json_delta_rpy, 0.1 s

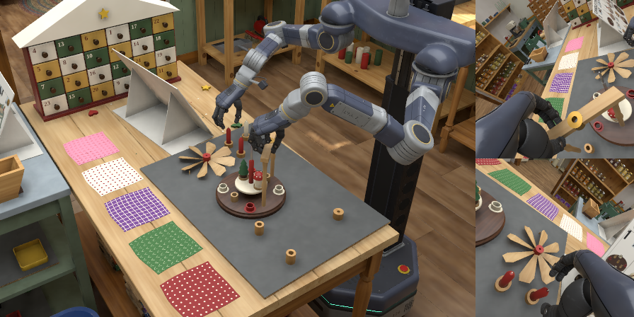R 469 -301 112, 0 1 -100, 100 -7 0, 44, tips 14 17 125, 24 76 126, 6 76 125, -10 40 66, -22 39 59. L 614 116 304, -1 -1 -100, -69 73 0, 16, tips 15 -30 124, 23 -61 125, 6 -61 125, -10 -43 56, -22 -42 51. Base. Camera 1349 1079 1166, -44 -67 -60, -83 55 0

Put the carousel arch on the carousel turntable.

{"left": {"position": {"x": -1.8, "y": -10.2, "z": 3.3}, "rotation": {"roll": -0.2, "pitch": 0.2, "yaw": -4.1}, "grip": 0.02}}
